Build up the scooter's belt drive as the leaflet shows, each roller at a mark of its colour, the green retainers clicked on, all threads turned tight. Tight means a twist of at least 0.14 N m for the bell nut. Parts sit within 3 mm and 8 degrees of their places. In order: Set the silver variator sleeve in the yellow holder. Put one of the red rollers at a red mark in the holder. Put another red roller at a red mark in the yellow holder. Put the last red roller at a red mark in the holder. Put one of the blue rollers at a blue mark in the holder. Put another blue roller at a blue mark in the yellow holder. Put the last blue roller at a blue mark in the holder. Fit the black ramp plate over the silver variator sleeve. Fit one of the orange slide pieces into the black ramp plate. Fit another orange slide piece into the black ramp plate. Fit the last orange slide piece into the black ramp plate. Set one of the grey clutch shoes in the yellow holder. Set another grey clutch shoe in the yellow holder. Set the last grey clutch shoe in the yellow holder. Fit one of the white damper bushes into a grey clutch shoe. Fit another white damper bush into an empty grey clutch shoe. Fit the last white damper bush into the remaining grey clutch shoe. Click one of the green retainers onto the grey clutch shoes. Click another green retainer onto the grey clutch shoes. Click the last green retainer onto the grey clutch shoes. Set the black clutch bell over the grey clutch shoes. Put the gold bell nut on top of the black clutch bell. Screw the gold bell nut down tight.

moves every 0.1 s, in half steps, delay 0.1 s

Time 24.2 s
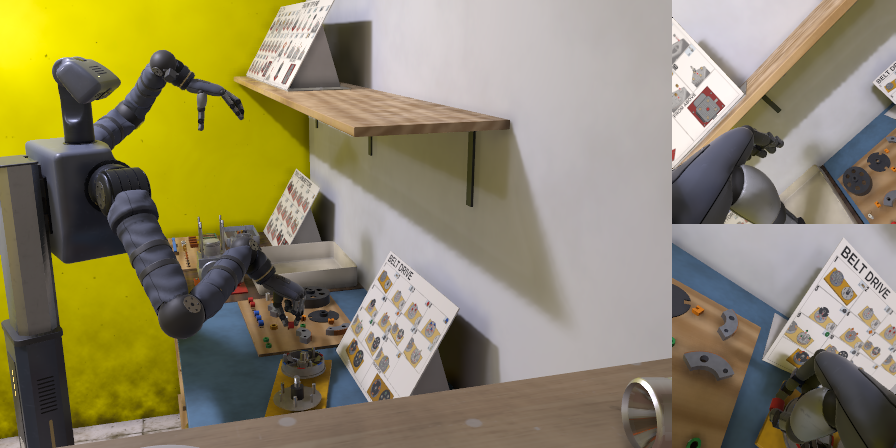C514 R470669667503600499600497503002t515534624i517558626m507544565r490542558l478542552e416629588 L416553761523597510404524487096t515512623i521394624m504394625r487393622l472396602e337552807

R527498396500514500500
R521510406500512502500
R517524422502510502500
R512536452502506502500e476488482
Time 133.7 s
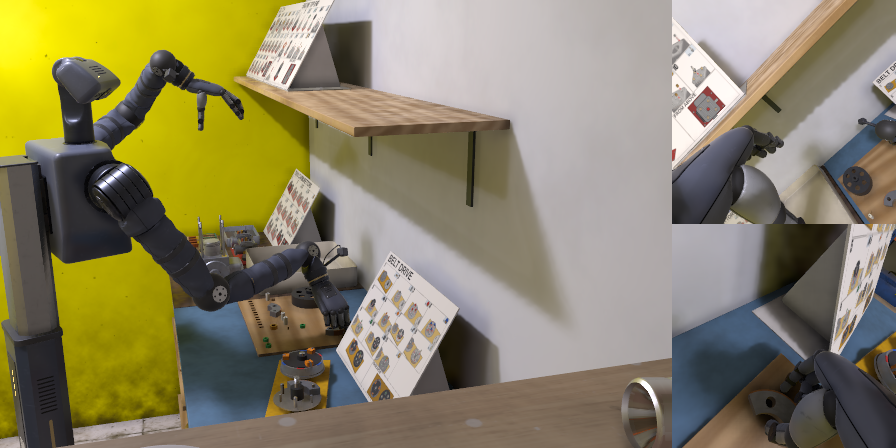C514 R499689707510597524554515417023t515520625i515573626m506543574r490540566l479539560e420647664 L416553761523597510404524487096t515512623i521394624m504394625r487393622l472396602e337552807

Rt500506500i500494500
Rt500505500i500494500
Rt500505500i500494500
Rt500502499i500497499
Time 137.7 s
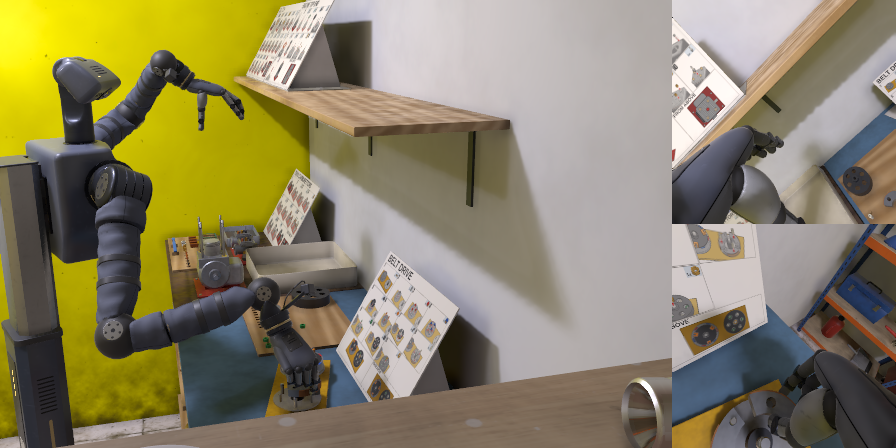C514 R482678602508597524560514422012t515528624i515565626m507545563r490542556l478542551e385643591 L416553761523597510404524487096t515512623i521394624m504394625r487393622l472396602e337552807

R500502500
hold
hold
hold
R502498502500498498500
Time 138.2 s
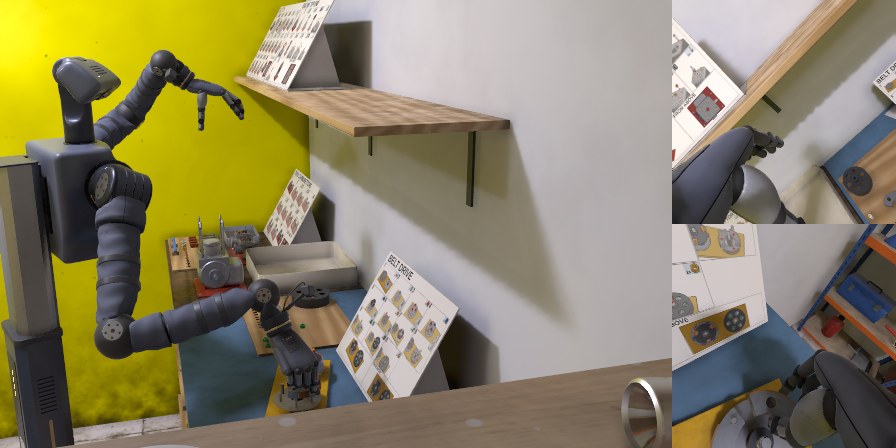C514 R482679602508597524560514422012t515528624i515565626m507545563r490542556l478542551e385644591 L416553761523597510404524487096t515512623i521394624m504394625r487393622l472396602e337552807

R502500502498498496500
R500506502
R500508502
R500510500
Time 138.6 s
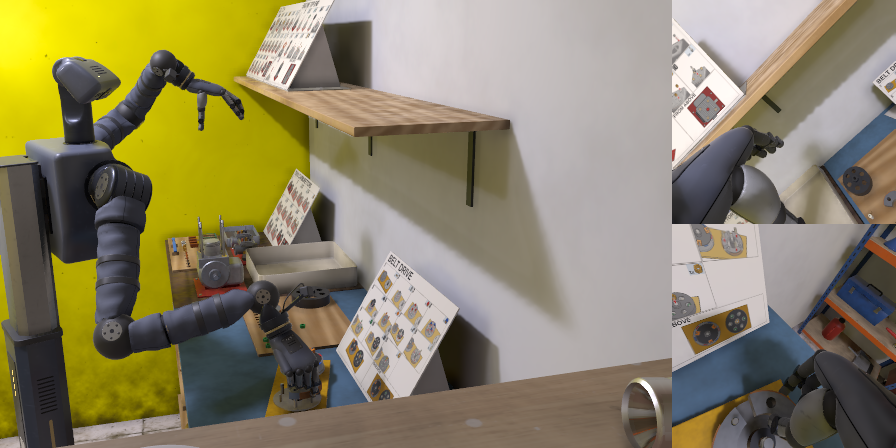C514 R482680602509597523561513422012t515528624i515565626m507545563r490542556l478542551e384644592 L416553761523597510404524487096t515512623i521394624m504394625r487393622l472396602e337552807

R500510500
R500506500
hold
hold
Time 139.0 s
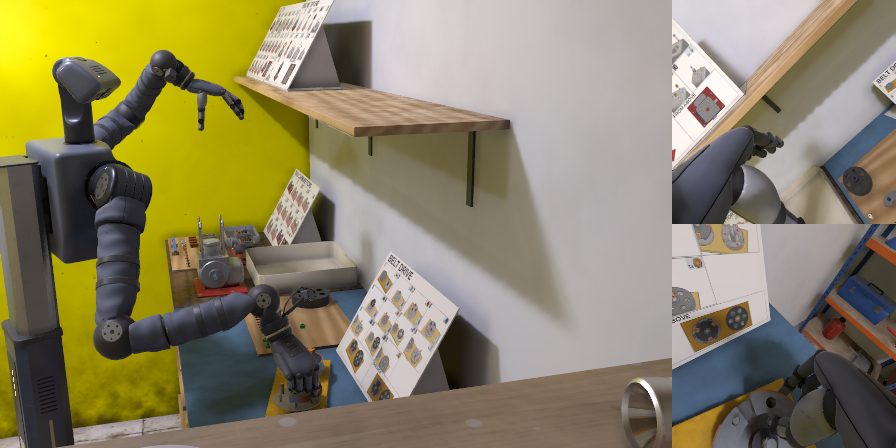C514 R482681602509597523561513422012t515528624i515565626m507545563r490542556l478542551e384644592 L416553761523597510404524487096t515512623i521394624m504394625r487393622l472396602e337552807

Rt501509498i501491498r500501500
Rt500503499i500497499r500501500
R500500498t500499500i500501500r500499500
Rt500498500i500502500r500499500
Rt500497500i500503500
R500498500i500504500m500499503r500499502l500499502
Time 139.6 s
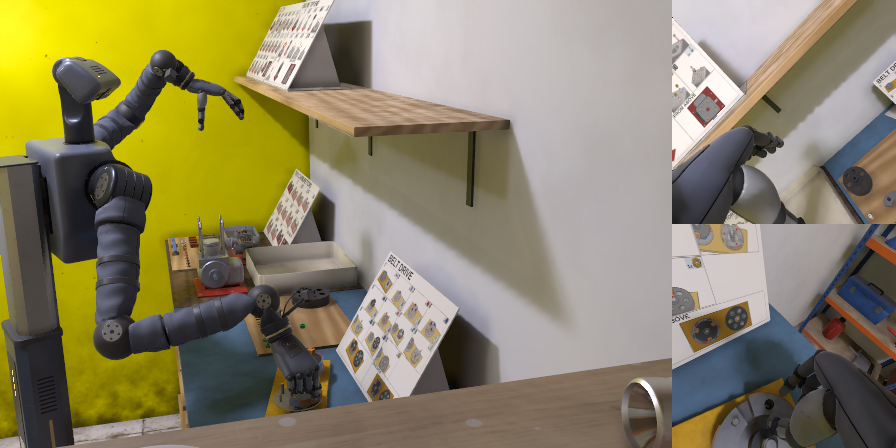C514 R482681602509597523561513422015t515526624i515567626m507545563r490542556l478542551e384644592 L416553761523597510404524487096t515512623i521394624m504394625r487393622l472396602e337552807

Rm500499507r500499503l500499503
Ri500501500m500498507r500499507l501498506
Rm500500506r500499506l500499504
Rm500500504
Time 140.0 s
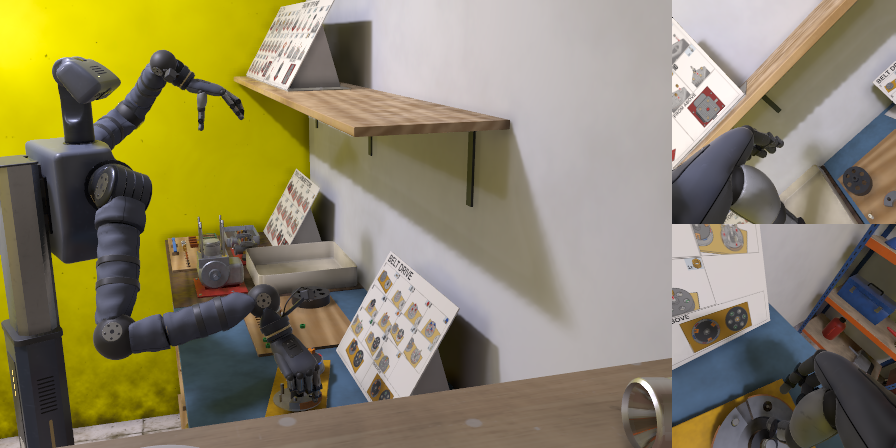C514 R482681602509597523561513422018t514524624i515571626m507543569r490541561l478540555e384644592 L416553761523597510404524487096t515512623i521394624m504394625r487393622l472396602e337552807

Rr500500502l500500502
Rr500500502
hold
hold
R500480502t500496500i500503500m500501501l501500501
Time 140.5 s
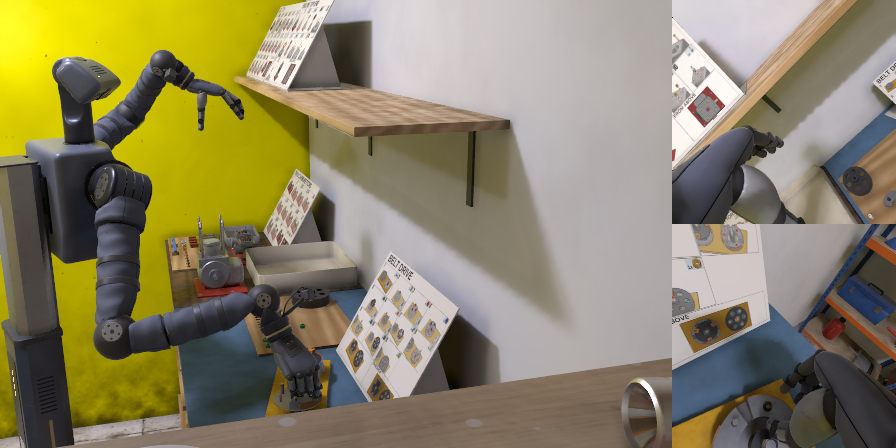C514 R482681602509597523561513422018t514524624i515571626m507543572r490540565l478540558e384644592 L416553761523597510404524487096t515512623i521394624m504394625r487393622l472396602e337552807

R498458506500498500500
R498438526500492500500m500500502r500500501
R496432550500486500500t501499500l500499501
R497446578500478500500e528492494
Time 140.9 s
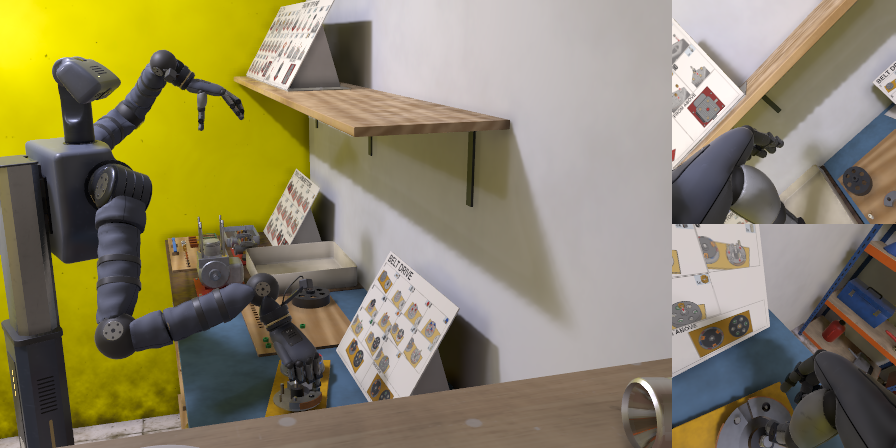C514 R482671606509597523564512425023t514520624i515574626m507543574r490540566l479540559e387643591 L416553760523597510404524487096t515512623i521394624m504394625r487393622l472396602e337552807

R495470600500470502500e530494498
R493488610502466502500e528500508
R493500612502466500500e526506514
R491508612502464500500e526508516
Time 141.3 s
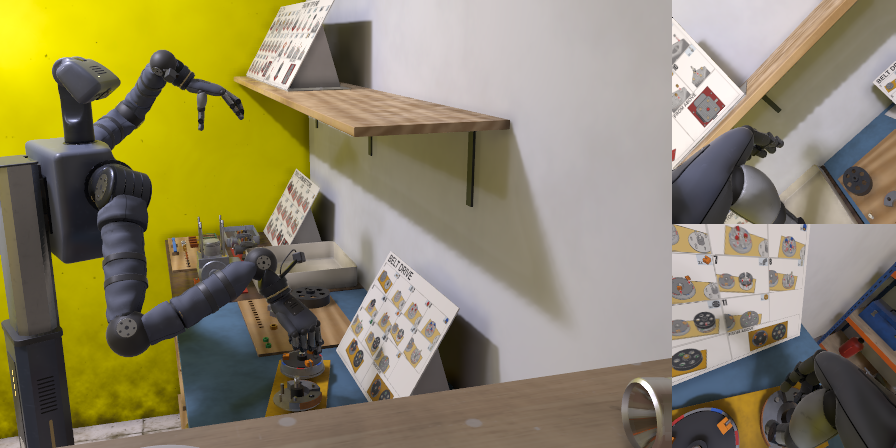C514 R480665627503597525580513441023t515520624i515574626m507543574r490540566l479539559e393643592 L416553761523597510404524487096t515512623i521394624m504394625r487393622l472396602e337552807

R489512610502464500500e528508520
R487514610504462500500e528508522
R487516610504462500500
R485516608504462502500
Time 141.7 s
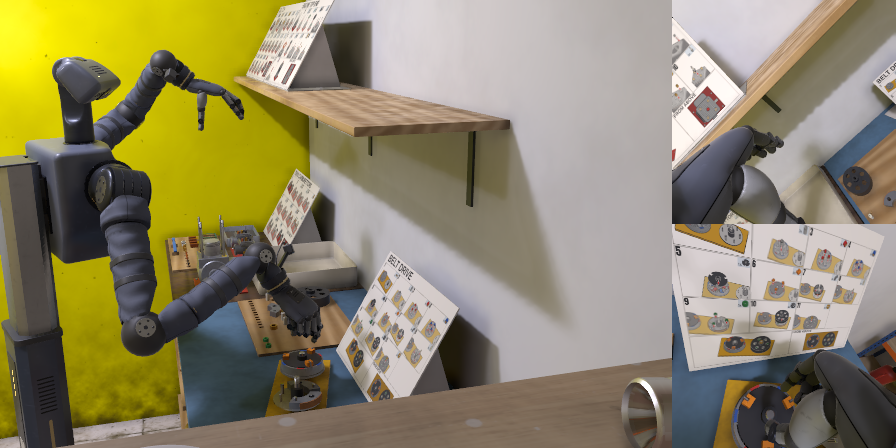C514 R477668652496597526593513465023t515520624i515574626m507543574r490540566l479539559e400645597 L416553761523597510404524487096t515512623i521394624m504394625r487393622l472396602e337552807

R483516610504462502500
R479514610504462502500
R477514610502462502500
R475512610500464500500
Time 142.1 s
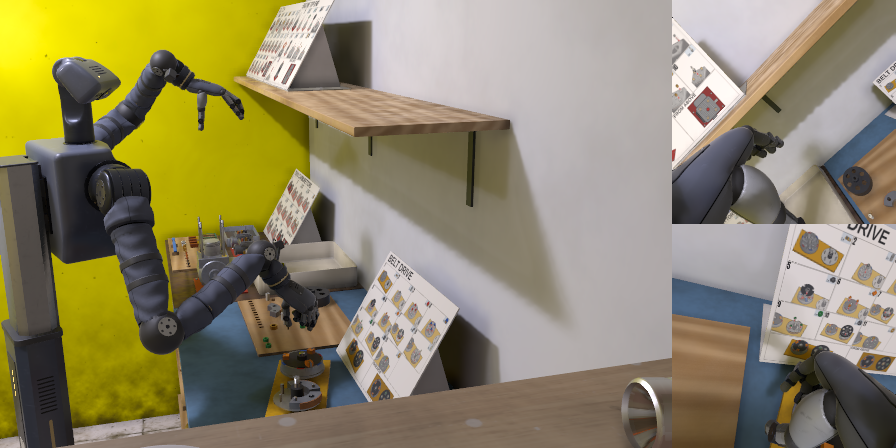C514 R473672676487596525599515494023t515520624i515574626m507543574r490540566l479539559e408647607 L416553761523597510404524487096t515512623i521394624m504394625r487393622l472396602e337552807

R475510608500468500500
R473506608498472502500
R471504610494476502500
R469502610492480498500
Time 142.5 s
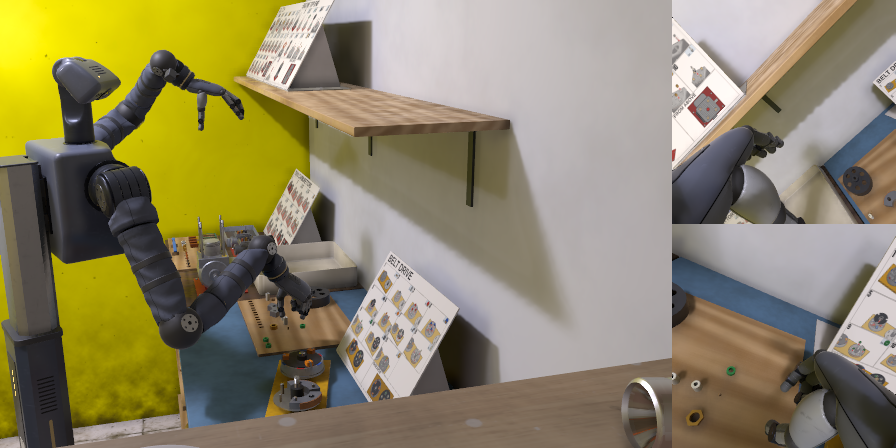C514 R466674700481596519597516517023t515520624i515574626m507543574r490540566l479539559e414650623 L416553760523597510404524487096t515512623i521394624m504394625r487393622l472396602e337552807

R469500610490484498500
R469500610488488498500
R467502610486490496500
R467506604486494494500e515486600
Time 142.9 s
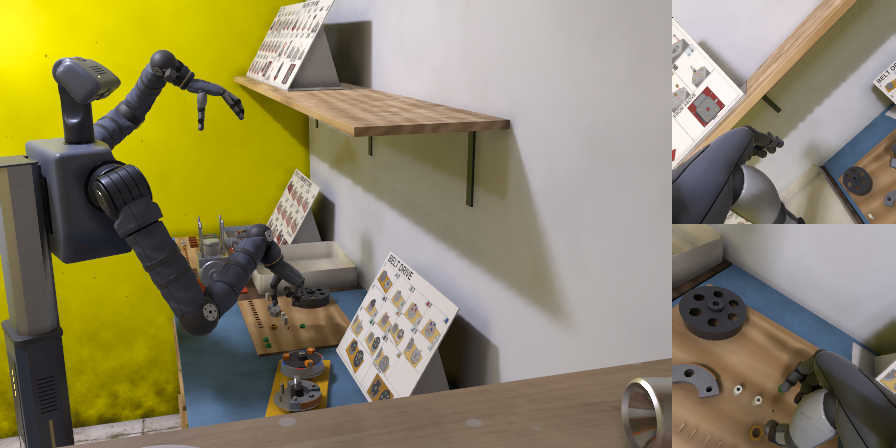C514 R459674724481598508595517526023t515520624i515574626m507543574r490540566l479539559e418651646 L416553761523597510404524487096t515512623i521394624m504394625r487393622l472396602e337552807

R471510596486498494500e529472584
R477520576488498496500e535468562
R485526554492500496500e520476546
R490528530496500498500
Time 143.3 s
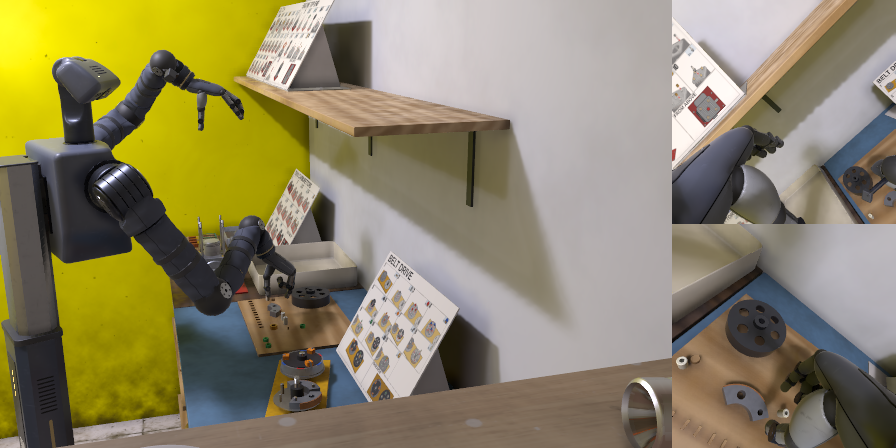C514 R453678743484599497595516527023t515520624i515574626m507543574r490540566l479539559e424645661 L416553761523597510404524487096t515512623i521394624m504394625r487393622l472396602e337552807

R494524512
R498514502500500500500
hold
hold
